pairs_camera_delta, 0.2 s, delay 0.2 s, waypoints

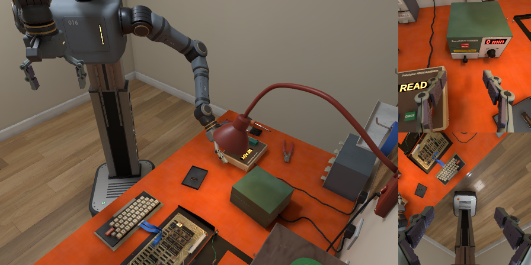R -369 -119 734, -4 78 63, -99 5 -13, 106. L 139 104 1222, 53 85 -4, -71 42 -56, 70. Camera 1704, 4 -78 -62

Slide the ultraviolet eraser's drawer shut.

R: position x=+1 y=+0 z=-1 rotation rx=-0.1 ry=+0.0 rz=-0.1 grip=+1 | L: position x=-6 y=-10 z=-1 rotation rx=+0.2 ry=-0.2 rz=+0.1
